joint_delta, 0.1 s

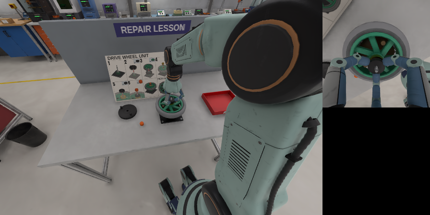R joints 10 5 103 2 61 166, 413 -73 119, -1 0 -100, -100 -5 1, 32, tips 0 -24 134, 21 12 134, -21 12 134. Torso joints 158. Base. Camera 51 175 556, 59 -30 -75, -45 -89 0

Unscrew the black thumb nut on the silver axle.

R500500501500499500483t500515489i480488484m520489484
